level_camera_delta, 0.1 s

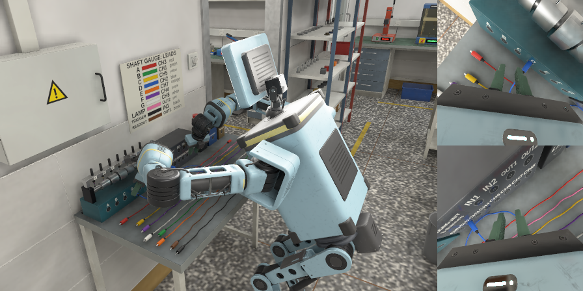R -147 737 1463, -27 87 42, 84 0 54, 23. L -356 741 1131, -50 87 5, 9 0 100, 23. Base. Camera 829, -1 44 90, 100 3 0

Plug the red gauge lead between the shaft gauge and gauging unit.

R524501541501518499500 L497500486499481500500 B500500500
